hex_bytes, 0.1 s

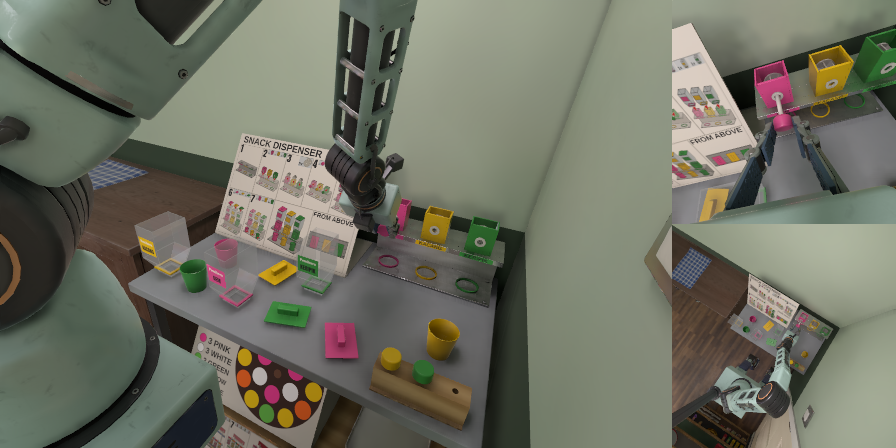R 124 353 643, 32 71 63, 89 0 -45, 30. Base. Camera 506, 2 48 88, 100 -5 0

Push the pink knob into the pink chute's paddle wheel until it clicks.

815800814800800800FEE800800800
